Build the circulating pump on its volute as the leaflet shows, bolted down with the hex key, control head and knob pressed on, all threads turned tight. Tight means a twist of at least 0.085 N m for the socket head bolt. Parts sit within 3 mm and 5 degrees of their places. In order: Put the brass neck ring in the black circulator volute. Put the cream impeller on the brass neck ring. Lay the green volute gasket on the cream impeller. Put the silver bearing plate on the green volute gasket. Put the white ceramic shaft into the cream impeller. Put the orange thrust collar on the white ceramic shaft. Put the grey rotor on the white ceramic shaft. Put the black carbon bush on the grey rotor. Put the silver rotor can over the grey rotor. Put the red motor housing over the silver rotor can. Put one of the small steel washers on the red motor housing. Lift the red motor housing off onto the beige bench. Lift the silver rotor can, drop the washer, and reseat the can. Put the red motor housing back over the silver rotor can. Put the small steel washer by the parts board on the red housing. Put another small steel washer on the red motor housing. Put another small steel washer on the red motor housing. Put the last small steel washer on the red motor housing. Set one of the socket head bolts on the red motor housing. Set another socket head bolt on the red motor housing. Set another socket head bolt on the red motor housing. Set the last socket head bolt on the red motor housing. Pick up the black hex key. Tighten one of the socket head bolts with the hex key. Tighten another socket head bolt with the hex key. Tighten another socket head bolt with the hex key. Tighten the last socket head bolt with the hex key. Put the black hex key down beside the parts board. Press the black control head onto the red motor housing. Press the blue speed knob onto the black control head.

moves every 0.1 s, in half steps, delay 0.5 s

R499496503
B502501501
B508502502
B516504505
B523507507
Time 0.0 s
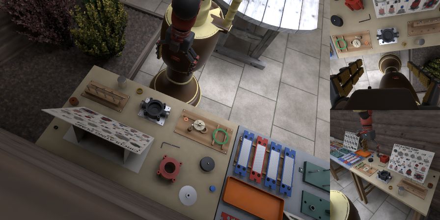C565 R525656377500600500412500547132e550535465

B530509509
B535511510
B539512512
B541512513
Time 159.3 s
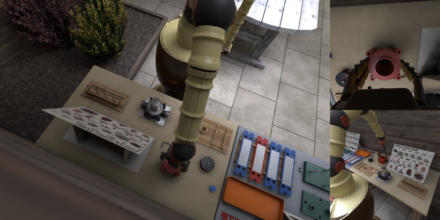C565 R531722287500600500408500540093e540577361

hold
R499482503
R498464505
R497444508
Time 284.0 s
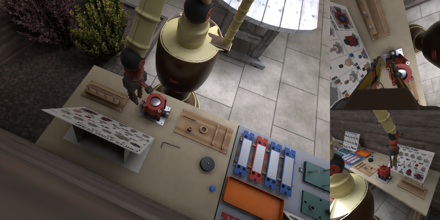C565 R484695357500600500559499581023e524544410

R455514513501424502500
R454514515501424502500
R456514514500424500500
R456516514500426500500
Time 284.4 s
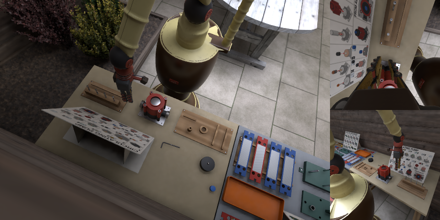C565 R474697359501600500508500600023e518547409

R456514512499428503500
R464512512499438503500
R472506510501450502500
R483504507501464502500
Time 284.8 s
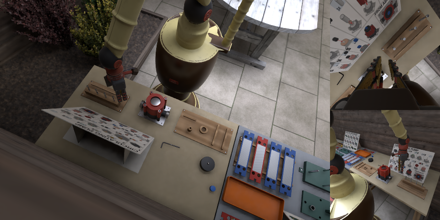C565 R464701362500600500454500589023e512550408

R490500503501478502500
R496498502500490500500
hold
hold
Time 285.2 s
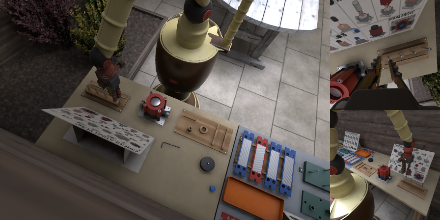C565 R455705364500600500417500555023e505553407

hold
hold
hold
R505498502
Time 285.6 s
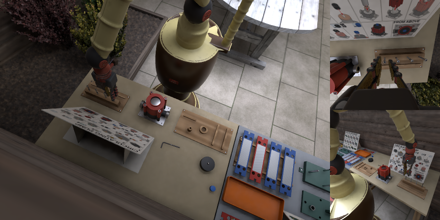C565 R452706365500600501408500539023e503555407

hold
hold
hold
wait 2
R503496501
